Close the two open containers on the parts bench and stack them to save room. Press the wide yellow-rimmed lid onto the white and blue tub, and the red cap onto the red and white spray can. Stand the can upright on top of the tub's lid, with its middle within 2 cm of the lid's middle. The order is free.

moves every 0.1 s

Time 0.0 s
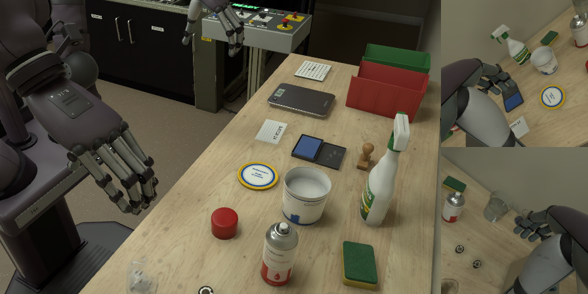C538 R463586342500600500589500454114t515476637i521609641m504609641r487610636l472611618e350536380 L494586463500600500411500546114t515524637i521391641m504391641r487390636l472389618e394536526

R499499501 L499499501
Lt500501499i500498499
Lt500507496i500491495m500495497r500498499l500499500
Lt500516491i500484490m500486492r500491495l499494497
Lt500519487i500483487m500482487r500487491l499490494
Lt500516487m500483487r500485489l498482486
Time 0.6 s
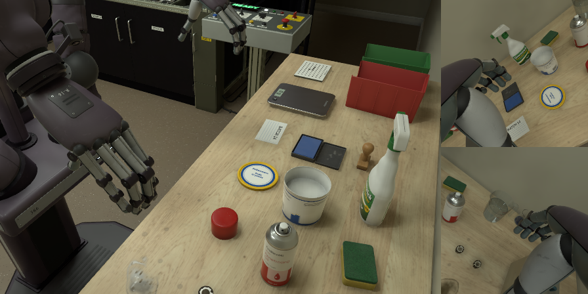C538 R463585342500600500589500454114t515476637i521609641m504609641r487610636l472611618e351536380 L494586463500600500411500546114t515536631i521378633m504381635r487384633l471386616e394536526

Li500491493m500489491r500484488l498487489
Ll499491492
Ll499494494
Li500501501m500501501r500501501l500499499
L502506497t500491508i500512510m500512510r500513510l501510509
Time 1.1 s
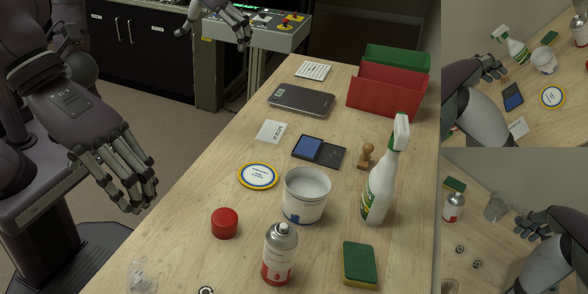C538 R463586342500600500589500454114t515476637i521609641m504609641r487610636l472611618e351536380 L494586463500600500411500546114t515548621i521367624m504367624r487366619l469368601e394536526

L508517493500499500500t500489510i500512510l501510509
L516531487500497500500i500513509m500512509r500512509l501510508
L522542484500496499500t500495504r500505503
L525549481499496499500t500497502i500505503m500505503r500504503l501504503
L526551480499496499500t500495502i500502501
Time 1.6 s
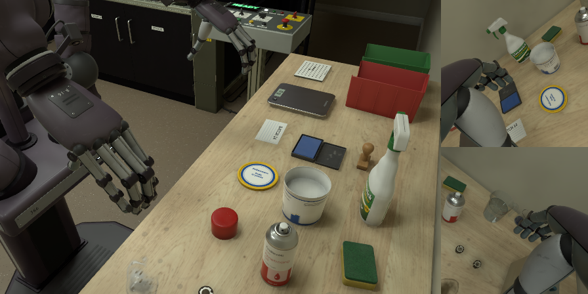C538 R463586342500600500589500454114t515476637i521609641m504609641r487610636l472611618e351536380 L501599458500600500409500542114t515535632i521383636m504382636r487382631l471381613e402535522

L527552479499496499500t500498500i500503501m500503501
L527553479500496499500t500491504i500508502m500505501
L528553479499496499500t500499501i500499500m500500501
L528553479499496498500t500495503i500502501m500501501
L527553479499496498500t500503499i500495499m500497500
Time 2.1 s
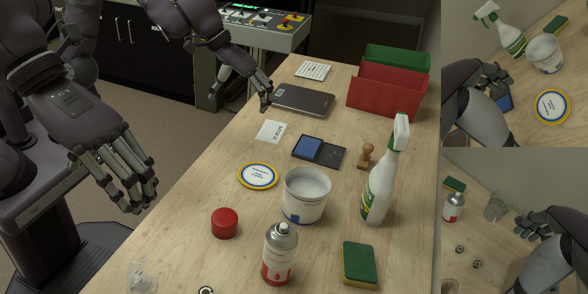C538 R463586342500600500589500454114t515476637i521609641m504609641r487610636l472611618e350536380 L514622449500600500407500537114t515529635i521386638m504385638r487383632l471382614e420537516

L527553478499496498500t500502499
L527552479499496499500i500497499
L527550479499496499500
L524545482499496499500
L520538485
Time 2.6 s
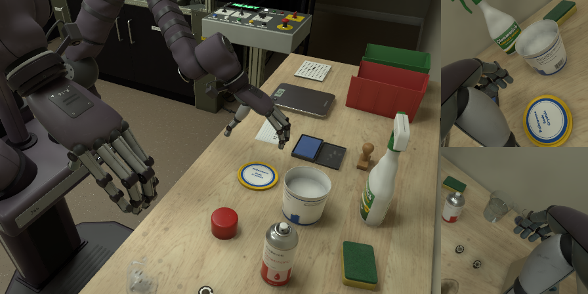C538 R463586342500600500589500454114t515476637i521609641m504609641r487610636l472611618e350536380 L525644440501600500405501531114t515531634i521384637m504384637r487383632l471382614e441545508

L514525489500498498500
L507513495
hold
L500500500
hold
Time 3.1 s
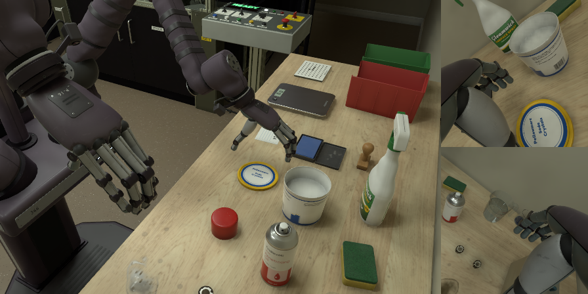C538 R463585342500600500589500454114t515476637i521609641m504609641r487610636l472611618e350536380 L529651437502600500404502530114t515531634i521384637m504384637r487383632l471382614e447549506

hold
hold
hold
L498498501
hold
hold
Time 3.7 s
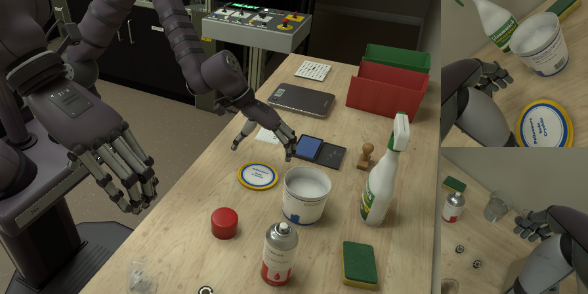C538 R463585342500600500589500454114t515476637i521609641m504609641r487610636l472611618e350536380 L529651437503600500405503530114t515531634i521384637m504384637r487383632l471382614e447549506

hold
L499501500
L499514501
L499530501
L499543501
L499545501
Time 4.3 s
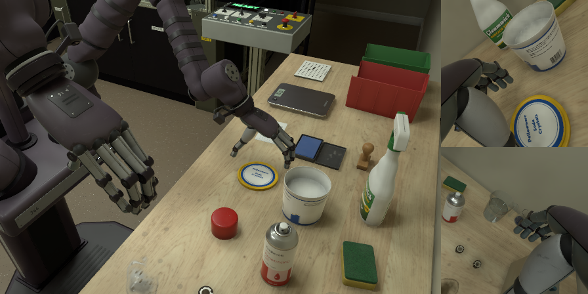C538 R463585342500600500589500454114t515476637i521609641m504609641r487610636l472611618e350536380 L529659437502600500405502530114t515531634i521384637m504384637r487383632l471382614e451552505

L499539501499500500500
L498530501
R498499500 L499518500
L499508500
hold
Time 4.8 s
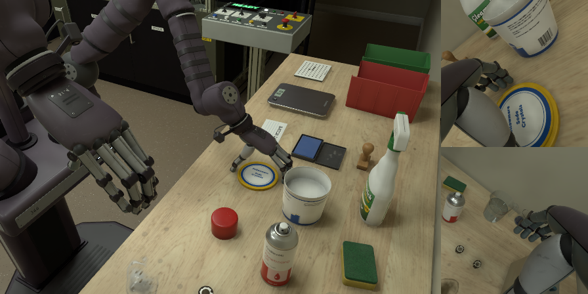C538 R463585342500600500589500454114t515476637i521609641m504609641r487610636l472611618e350536380 L529671437503600499405503530114t515531634i521384637m504384637r487383632l471382614e458558506

hold
Lm500500499
hold
L499499501t500495503i500505503m500505503r500506503l501505503
L499498501m500504503
Lt500493504i500506503m500505503r500505503l501504503
Lt500493503i500506501m500507502r500505501l500504503
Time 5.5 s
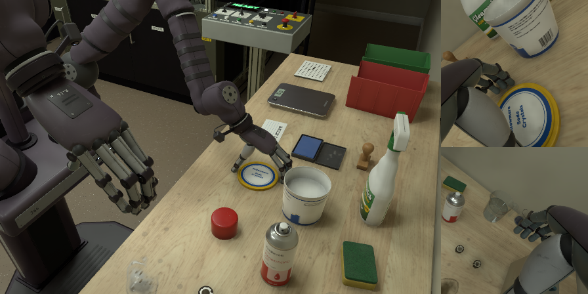C538 R463585342500600500589500454114t515476637i521609641m504609641r487610636l472611618e350536380 L529670437503600499405503530114t515528636i521389640m504386639r488389635l472387617e458558506

Li500506501m500507502r500505500
Lt500495502i500506500r500505500l500504502
Li500505500m500506501r500505500l501504502
Lt500501500i500499500r500506500l501505501
Li500499500r500505500l500504500
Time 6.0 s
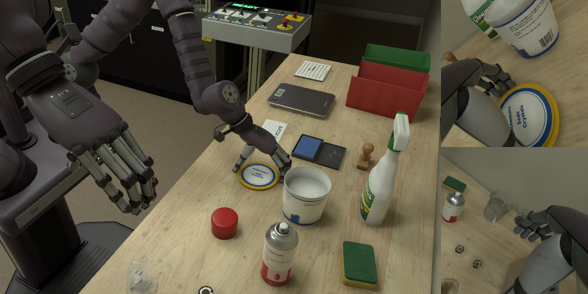C538 R463586342500600500589500454114t515476637i521609641m504609641r487610636l472611618e350536380 L529670437503600499405503530114t515525637i521395640m504390640r488397636l473396622e458558506

Lt500498501i500503501m500499500r500501500l500500499
Lt500493503i500506501m500501501
Lt500490504i500507501m500502501
L499500501t500491503
L499499501t500491503i500507500m500504500r500501500l500501500
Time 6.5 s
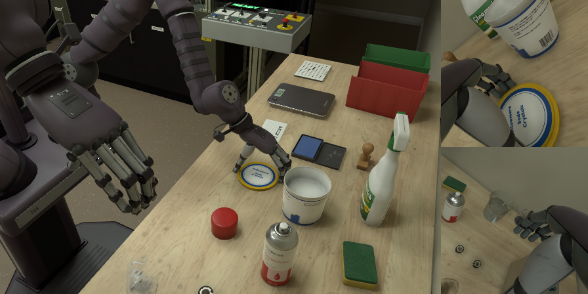C538 R463585342500600500589500454114t515476637i521609641m504609641r487610636l472611618e350536380 L529670437503600499405503530114t515523638i521395641m504390640r488399636l473396621e458558506

L499494500m500505501
L499486500i499508501
L499474500m500501500
L499463500
L499452500
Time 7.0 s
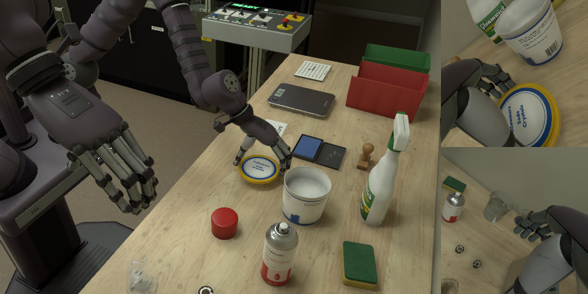C538 R463585342500600500589500454114t515476637i521609641m504609641r487610636l472611618e350536380 L529661437502600499404503530113t515523638i521395640m504394640r488399636l473397621e454554506

L499444500
L503440496
L508441489
L516450478
L524462467
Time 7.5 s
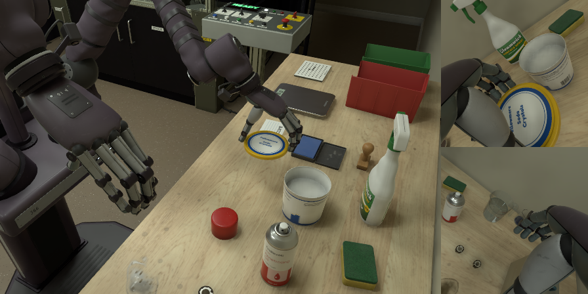C538 R463585342500600500589500454114t515476637i521609641m504609641r487610636l472611618e350536380 L533638433503600499405503530113t515523638i521395640m504394640r488399636l473397621e444547504

L530478458
L535490453
L536499453e537532464
L536502453
L532503459t501494502
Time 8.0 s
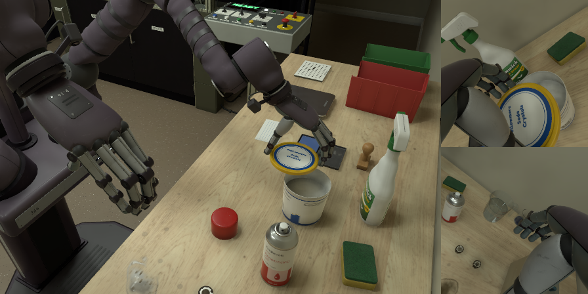C538 R463586342500600500589500454114t515476637i521609641m504609641r487610636l472611618e350536380 L548635413502600499405502530113t515523638i521395640m504394640r488399636l473397621e457557491

L527503464
L519502475
L511501486
hold
hold
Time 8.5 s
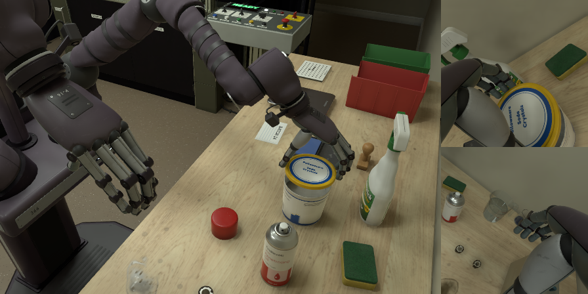C538 R463586342500600500589500454114t515476637i521609641m504609641r487610636l472611618e350536380 L554636405502600499405502530114t516523638i521396640m504394640r488399636l473397621e464566481

L499499501
hold
L499500501500500501500
L500507500501500505500
L501515499503500508500
L501519499502500508500
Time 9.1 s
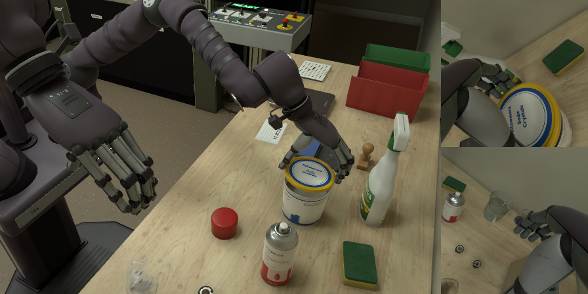C538 R463585342500600500589500454114t515476637i521609641m504609641r487610636l472611618e350536380 L554639404496600501405496530114t516523638i521396640m504394640r488399636l473397621e465568480

L500516500
L497509501
L495505502t499494502i500508501
L495503502500500498500
L495503502499500496500
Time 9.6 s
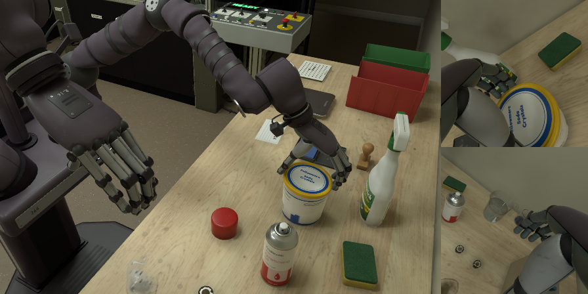C538 R463585342500600500589500454114t515476637i521609641m504609641r487610636l472611618e350536380 L554643405495600501405495530113t514523638i521395640m504394640r488399636l473397621e466570479

L496504502499500494500
L496505502498500493500
L497504501
L497503501499500497500
L498501501
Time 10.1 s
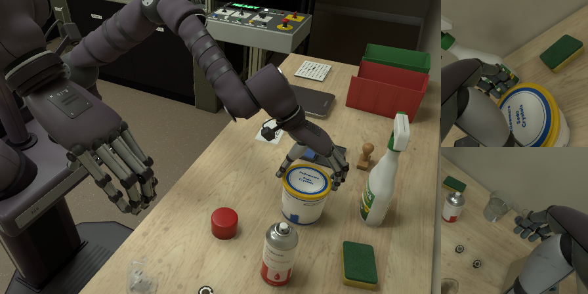C538 R463585342500600500589500454114t515476637i521609641m504609641r487610636l472611618e350536380 L553645405502600499405502530114t514523638i521395640m504394640r488399636l473397621e464566481

Lt502494502i500509501
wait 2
L498504501t502488504i499513502m500503501
L498507501t502478506i499519502m500505501
L498509501t502475506i499521501m500506500
L498512501t501473507i499524501m500509500r500503500l500502500
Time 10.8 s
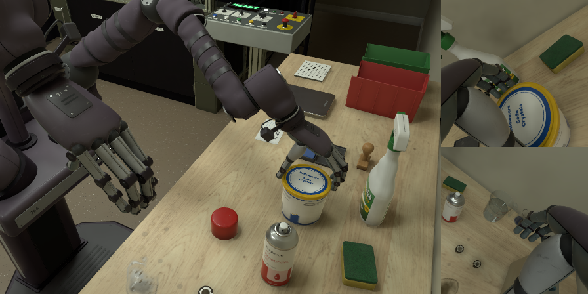C538 R463585342500600500589500454114t515476637i521609641m504609641r487610636l472611618e350536380 L553645405503600499405503530112t515522638i521395640m504394640r488399636l473397621e464566481

L499515501r500504500l500503500
L499517501r500505501
L498516501t501469507i500521500
hold
hold
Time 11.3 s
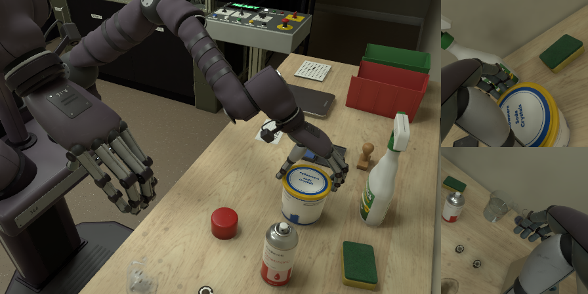C538 R463585342500600500589500454114t515476637i521609641m504609641r487610636l472611618e350536380 L553646405503600499405503530113t514523638i521396639m504395640r487401636l473400621e464567480

hold
hold
L498507501t501471507i500519502m500506501
L498499501t501476506i500517502m500505501r500503500
L498495501t501479506i500515502m500504501r500502500
L498493501t501482505i500514501
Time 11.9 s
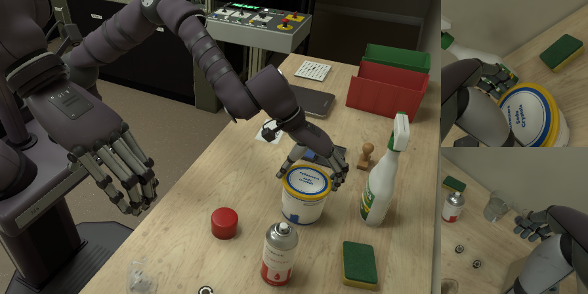C538 R463586341500600500589500454114t515476637i521609641m504609641r487610636l472611618e350536380 L553645405502600500404502530112t514522638i521395640m504395641r487400636l473400621e464567480

Lt501484505i499513502m500504500
Lt501486504
Lt500487504i499512501r501502500
Li500512501m500503500
Lt500488504i500511501
hold
L499498501t500494502i500505501m500501500r500501500
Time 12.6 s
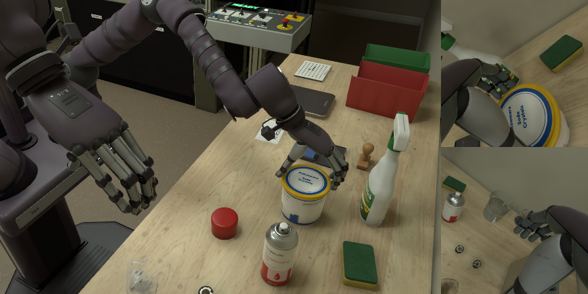C538 R463585342500600500589500454114t515476637i521609641m504609641r487610636l472611618e350536380 L553644405502600500405502530112t515523638i521396640m504395641r488401636l473400621e464566480

L499501501t500499500i499500500m500499500r499500500
L499502501t500502499i500498500m500498500r500498500l500498500
Lt500504499i500496500m500496500r500495500l500495500
L495494500t500510495i500488496m500490496r501484496l499487496e501500503
L490483498499500500500t500508496i500488496r500484496l499485493
